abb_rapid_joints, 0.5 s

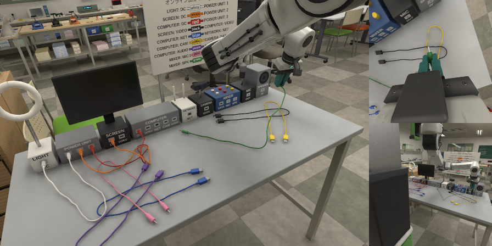R joints -11 57 88 104 -38 -93 -70, 691 -334 954, 34 -11 -93, -31 -95 0, 12. Torso joints 551. Base. Camera 38 461 1371, 76 -37 -53, -48 -88 -7
MoveAbsJ [-10.6,57.3,88.1,104.1,-38.2,-92.6,-70.3], vmax, fine, tool0;
g_MoveTo 11.7;
Set_torso [551.3];
Set_base [0.0,0.0,0.0];

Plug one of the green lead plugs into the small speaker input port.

MoveAbsJ [7.2,54.0,76.2,70.8,-30.8,-82.8,-73.6], vmax, fine, tool0;
g_MoveTo 0.0;
Set_base [0.0,-0.2,0.0];
